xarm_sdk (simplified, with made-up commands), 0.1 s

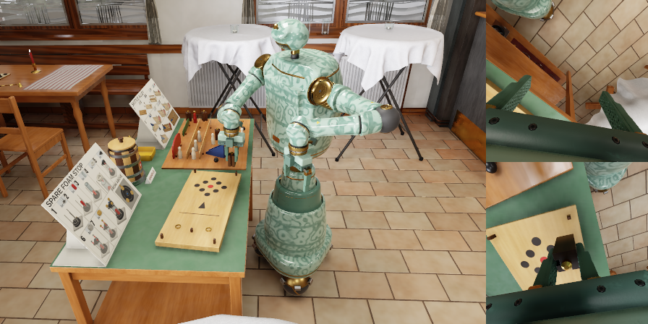R 421 57 135, 2 0 -100, -78 62 -2, 29. L 337 422 199, 0 0 -100, 0 100 0, 110. Base. Camera 1032 1328 942, -40 -76 -51, -88 47 -2
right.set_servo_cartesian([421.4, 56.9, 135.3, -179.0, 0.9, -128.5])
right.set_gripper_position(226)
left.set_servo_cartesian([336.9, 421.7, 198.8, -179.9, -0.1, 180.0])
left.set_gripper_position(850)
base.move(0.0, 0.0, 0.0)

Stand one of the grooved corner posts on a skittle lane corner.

right.set_servo_cartesian([398.0, 42.6, 114.9, -179.8, 0.1, -127.5])
right.set_gripper_position(149)
left.set_servo_cartesian([336.6, 421.8, 198.7, -180.0, 0.0, 180.0])
base.move(0.1, -0.2, 0.0)
